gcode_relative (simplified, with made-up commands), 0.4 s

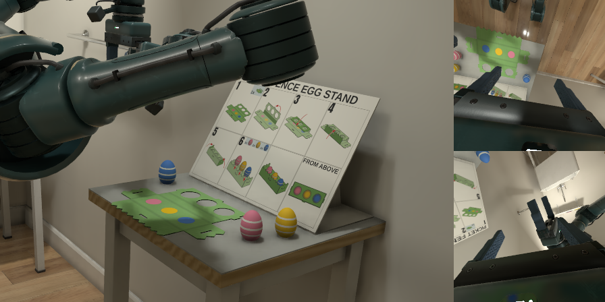R 396 19 294, 35 91 -21, -90 39 19, 110. L 394 136 254, 0 0 -100, 0 100 0, 110. Base. Camera -198 -893 421, 63 73 -25, 77 -64 8

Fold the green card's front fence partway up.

T1 G91 G1 X31.4 Y-40.7 Z-54.1 A-4.7 B39.9 C-35.9 S110.0
